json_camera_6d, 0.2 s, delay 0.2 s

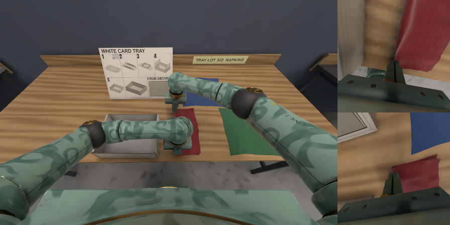R 34 -21 680, -2 58 81, 100 2 1, 2. L 33 178 537, 0 59 81, 100 0 1, 2. Base. Head 0 54. Camera 570, 0 -58 -81
{"right": {"position": [0.034, -0.021, 0.680], "rotation": [0.009, -0.811, 0.585, 1.000, 0.018, 0.010], "gripper": 0.002}, "left": {"position": [0.033, 0.178, 0.537], "rotation": [-0.005, -0.809, 0.588, 1.000, -0.002, 0.005], "gripper": 0.002}, "base": [0.000, 0.000, 0.000], "head": [0.001, 0.948]}

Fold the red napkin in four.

{"right": {"position": [0.011, -0.014, 0.690], "rotation": [0.010, -0.813, 0.582, 1.000, 0.019, 0.010], "gripper": 0.003}, "left": {"position": [0.010, 0.184, 0.546], "rotation": [-0.004, -0.809, 0.588, 1.000, -0.001, 0.005], "gripper": 0.003}, "base": [0.000, 0.000, 0.000], "head": [0.001, 0.948]}
